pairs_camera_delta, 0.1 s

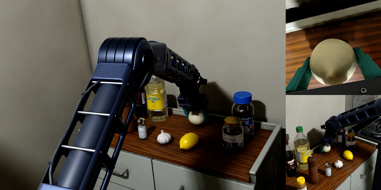R 228 94 1359, 30 75 59, 82 11 -56, 73. Camera 643, -11 -93 -36

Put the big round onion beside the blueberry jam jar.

position x=-3 y=-33 z=-29 rotation rx=+0.1 ry=+0.0 rz=-0.1 grip=-10
